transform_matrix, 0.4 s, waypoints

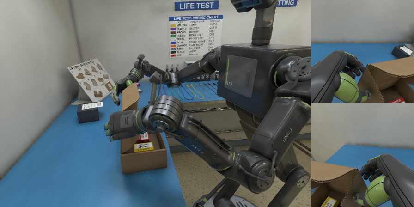R 545 -155 1090, 7 76 -65, 100 -3 7, 37, tips 14 21 124, 21 73 125, 4 73 125, -12 74 121, -27 76 109. L 570 69 1087, -10 -76 -65, -98 19 -7, 37, tips 14 -21 124, 21 -73 125, 4 -73 125, -13 -73 122, -27 -75 109. Base. Camera 604 586 1365, -24 -90 -38, -96 27 -4
right matrix: -0.029 0.997 0.068 0.545 0.651 -0.033 0.759 -0.155 0.759 0.066 -0.648 1.090; gripper: 0.037; thumb: 0.014 0.021 0.124; index: 0.021 0.073 0.125; middle: 0.004 0.073 0.125; ring: -0.012 0.074 0.121; little: -0.027 0.076 0.109
left matrix: -0.180 -0.979 -0.099 0.570 -0.625 0.191 -0.757 0.069 0.759 -0.074 -0.646 1.087; gripper: 0.037; thumb: 0.014 -0.021 0.124; index: 0.021 -0.073 0.125; middle: 0.004 -0.073 0.125; ring: -0.013 -0.073 0.122; little: -0.027 -0.075 0.109
base: 0.000 0.000 0.000

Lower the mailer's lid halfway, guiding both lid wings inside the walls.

right matrix: -0.239 0.938 0.250 0.518 0.671 -0.027 0.741 -0.145 0.702 0.345 -0.623 1.059; thumb: 0.015 0.020 0.125; index: 0.021 0.072 0.125; middle: 0.004 0.074 0.124; ring: -0.012 0.074 0.122; little: -0.028 0.075 0.109
left matrix: -0.388 -0.918 0.084 0.541 -0.608 0.187 -0.772 0.065 0.693 -0.351 -0.630 1.056; thumb: 0.016 -0.020 0.125; little: -0.027 -0.076 0.109
